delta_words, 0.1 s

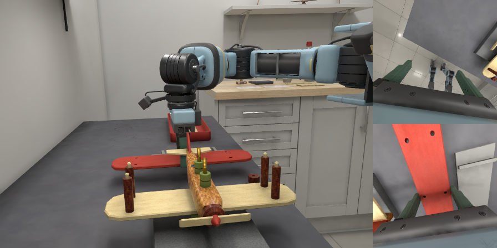R -15 236 678, 0 100 0, -13 0 99, 74. L 219 86 177, 0 100 0, -37 0 93, 110. Base. Camera 288, -1 22 97, 100 3 0

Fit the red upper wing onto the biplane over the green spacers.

R right 1 up 56 near 3 close 6 L right 0
